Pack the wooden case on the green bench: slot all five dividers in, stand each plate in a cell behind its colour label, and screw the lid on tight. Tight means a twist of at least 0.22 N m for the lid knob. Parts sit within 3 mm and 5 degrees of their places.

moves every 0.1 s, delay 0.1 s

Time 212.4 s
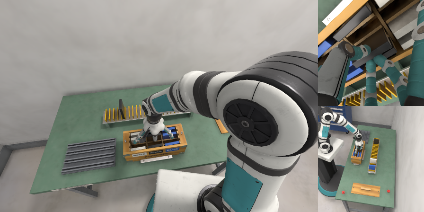C553 R495672335499600503484497599010t500486646i599468640m507510647r493510646l411471645e537534277

R501507499
hold
hold
hold
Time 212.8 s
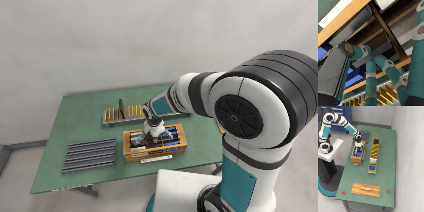C553 R495675335498600503484496599010t500486646i599468640m507510647r493510646l411471645e535535279

R501499499t500508496m498493497r502494497
Rt500501500m500499500r500499500
Rt500499500m500501500r500501500
Rm501501499r499501499
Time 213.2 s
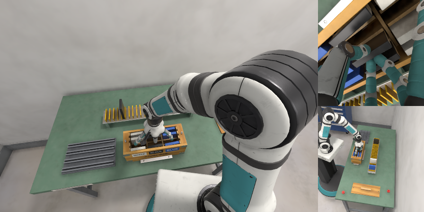C553 R495675335498600503484496599012t500485647i599468640m508511647r493511647l411471645e535535279

Rt500500499r499501499
Rt500500499m501501500
Rt500499499m501501500r499501500
hold
R501498500
R501495500t500501500i505498496m501501500r499501500l491497495
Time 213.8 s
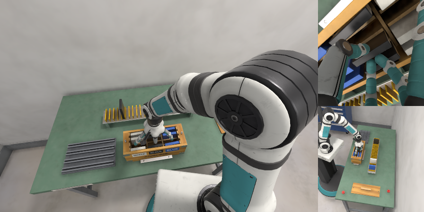C553 R495675335498600503484496599016t500483646i599468640m509513647r491513646l411471645e535535279

R501492499i507498495l487496492
R501491499i510497492l487496492
R501493499l488496492
Ri506498495l491497494
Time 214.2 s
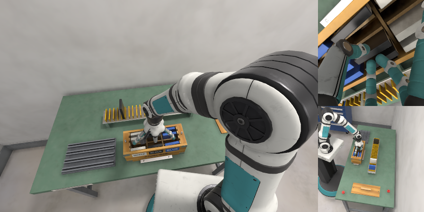C553 R495673335498600503484496599017t500483646i604466637m509513647r491513646l402468640e537535277

Ri504499496l492498494
R500499499i503499497l494498495
Ri502499498l495498496
R501494500500499500500i504499496
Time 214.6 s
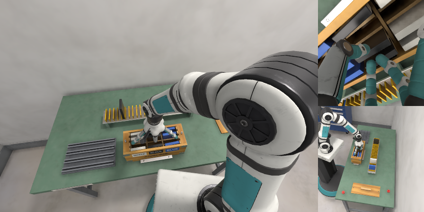C553 R495672335498600503484496599017t500484646i610464632m509514647r491514646l390465632e537534277

R503485502500498500500
R507478510500492499500t500496501i502499498m503503500r497503501
R513477522500482499500t500494501i503499497m503504500r496504501
R519480531500476499500t500495500i503499497m503504500r497504500
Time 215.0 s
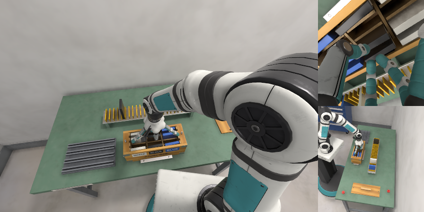C553 R496667337498600503479496598018t500483646i611464631m510514647r490514646l388463630e539533274

R521485535500473499500i501500499
R521489536500471499500i501500499
R521490536500471499500
R522489536500471499500i502499498
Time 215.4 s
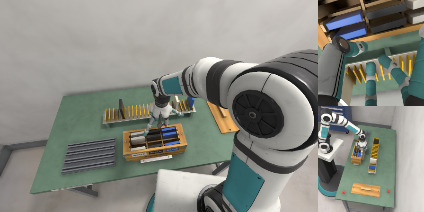C553 R504660352498600502442497581028t500478646i611464631m513518647r487518646l388463630e541534279

R522490535501471498500
R521490535501472499500
R521489535500472499500i501500499
R521489535500471499500
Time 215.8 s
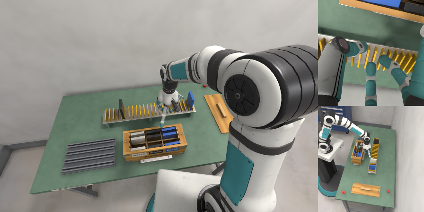C553 R513656368499600501413498549028t500478646i613463629m513518647r487518646l388463630e542537287

R521489535500471499500
R521490535500472499500
R521491535500472499500
R518497528501477500500
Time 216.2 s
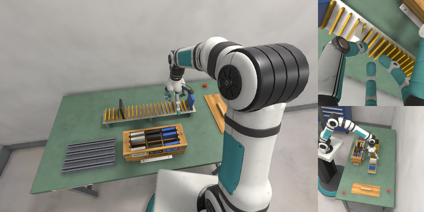C553 R522651384499600500400499508028t500478646i612464630m513518647r487518646l388463630e543541296

R511508516501486500500
R505511506501493500500
R502506501
hold
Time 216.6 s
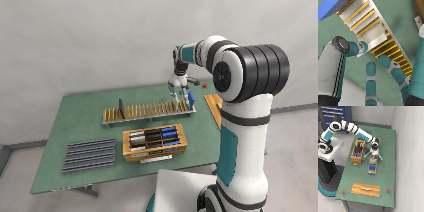C553 R527653392500600500401500483028t500478646i612464630m513518647r487518646l388463630e544545303

hold
hold
hold
R501506499
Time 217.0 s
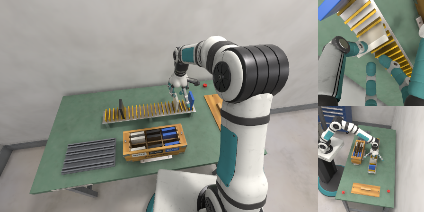C553 R527654393500600500401500483028t500478646i612464630m513518647r487518646l388463630e544545303

R501513499
R501515499
R501514499500500500500t500501500m499498500r501499500l499500499
R501509498t500504500m497496500r502496500
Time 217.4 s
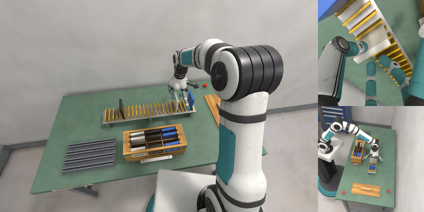C553 R527659393500600500401500483028t500478646i612464630m513518647r487518646l388463630e544546305

Rm497496500
R500500499500500500500t500505500m497496500r503496500
Rt500505500m497495500r503496500
Rm497495500r503496500
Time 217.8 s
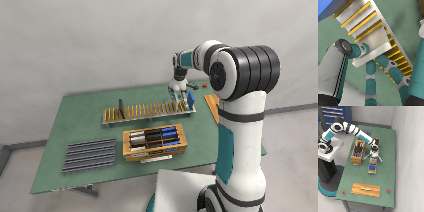C553 R527661393500600500401500483019t500483646i612464630m510514647r490514647l389464631e543547306

Rt500505500m496495499r503496500
Rt500499500m499499499
Rt500506496i500500499m496495496r503496497l499500499
Rt500512493i497501502m494491494r506492494l502501501
Rt500517490i494502505m492488492r507490492l505502504
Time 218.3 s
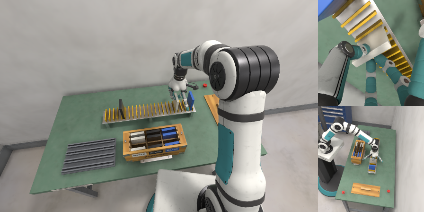C553 R527661393500600500401500483013t500484647i611464631m508511647r492511647l389464631e543547306

Rt500515491i494502505l506502505
Ri496501503r506490493l505501503
Ri498500502m494488493l502501502
R501497498i499500501l501500501
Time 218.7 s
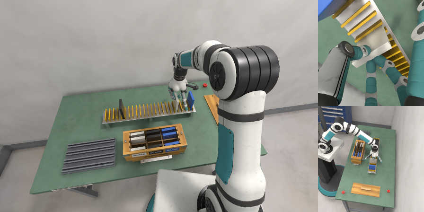C553 R527661393500600500401500483011t500486646i602467639m507511646r493511646l399467639e543547306

hold
hold
R501499499
hold
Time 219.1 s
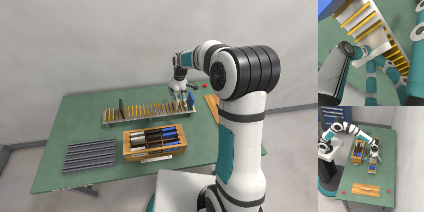C553 R527661392500600500401500483011t500486646i600468640m507511646r493511646l401468640e543547306

R501494499i500500499r505489493
R501484499
R502475491500504500500m495488492
R505470476500510500500
R505470463500516500500
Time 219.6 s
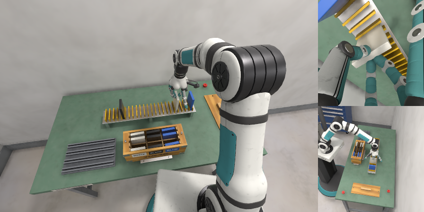C553 R527656391500600500401500486011t500486646i596469643m507511646r493511646l401468640e544545302

R503474455500521500500t500515491i504499497m496488493
R493481453499524500500
R479488456499526500500
R467494461499527500500
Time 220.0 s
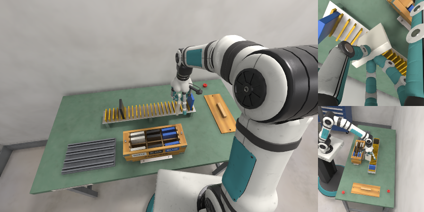C553 R527645374500600500401500515011t500486646i595469643m507510646r493511646l401468640e546536285

R461497464499527500500
R460497465499526500500
R460497465499526500500
R459498464499526500500r504489493
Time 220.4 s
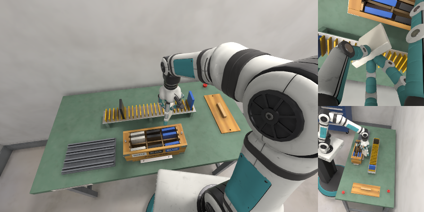C553 R512643357501600500415500553011t500486646i595469643m507510646r493511646l401468640e545533274

R459498464500526501500
R459498465500526501500m497487494
R460498465499527501500
R459498466499527500500
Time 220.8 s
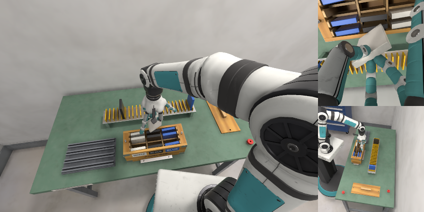C553 R494643342501600500442500582011t500486646i595469643m507510646r493511646l401468640e544532268

R459497466499526500500
R466500471500521501500
R478506480500514501500
R489507490499508501500r503488494
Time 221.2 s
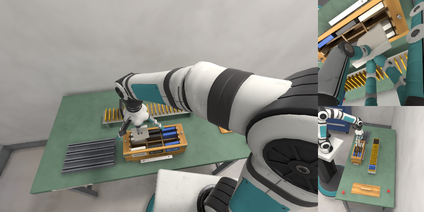C553 R479643329501600499473501596011t500486646i595469643m507510647r493511646l401468640e542531266

R496503496
hold
hold
hold
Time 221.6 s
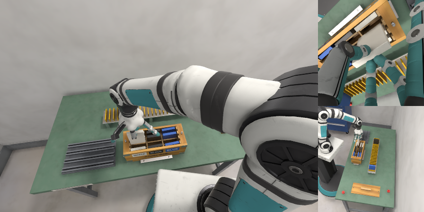C553 R475645325500600499483501599011t500486646i595469643m507510647r492510646l401468640e540532266

hold
R501499500
R501500501
hold
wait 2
